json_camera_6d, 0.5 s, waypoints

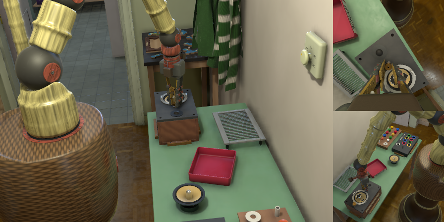R 34 -44 1669, 8 86 50, -87 -18 45, 21. Base. Camera 956, -7 -86 -50
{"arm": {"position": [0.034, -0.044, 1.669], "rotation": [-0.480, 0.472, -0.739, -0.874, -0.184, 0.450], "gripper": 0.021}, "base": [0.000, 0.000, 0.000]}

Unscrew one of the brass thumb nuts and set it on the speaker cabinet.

{"arm": {"position": [0.035, -0.044, 1.669], "rotation": [-0.124, 0.506, -0.853, -0.989, 0.002, 0.145], "gripper": 0.000}, "base": [0.000, 0.000, 0.000]}
